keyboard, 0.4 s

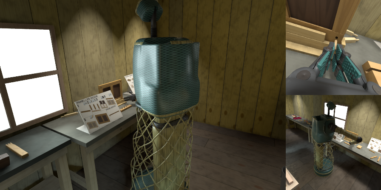R -234 676 2054, -79 35 51, 55 0 84, 7. Base. Camera 738, -1 29 96, 100 4 0

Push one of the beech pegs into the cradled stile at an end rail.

> a14 r1 w10 q1 x7
